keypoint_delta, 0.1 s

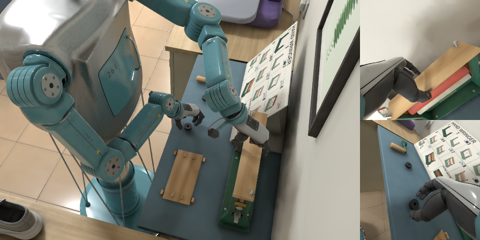R 32 1116 816, 0 100 0, 91 0 41, 43, tips 15 18 124, 24 76 125, 6 76 125. L 208 914 573, 2 100 0, -97 2 26, 35, tips 15 -15 125, 15 -85 125, 6 -45 63. Base. Camera 1145, 0 80 60, 100 0 0

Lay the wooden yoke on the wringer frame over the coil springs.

R500511500504500502496500498t500500500i500500500m500499500 L500498500492500502508500498t500509500i500494500m500501503
